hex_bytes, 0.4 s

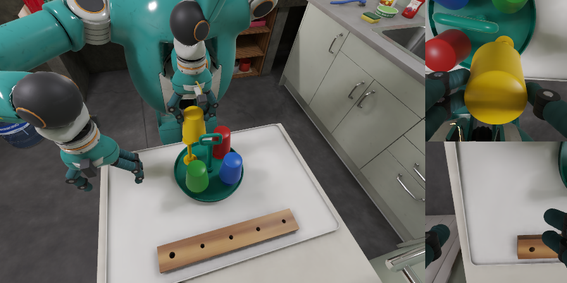R -203 427 206, 0 100 0, 96 0 29, 89, tips 0 -54 146, 12 52 147, -12 52 147. L -34 406 390, 0 100 0, -96 0 -28, 49, tips 0 34 145, 12 -31 147, -12 -32 147. Base. Camera 628, 3 80 60, 100 -4 0

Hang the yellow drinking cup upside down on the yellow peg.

8008008008008008004958008008008008008008008008008358A78BA8177EC7FFBAE800800800800800800800800800800800800
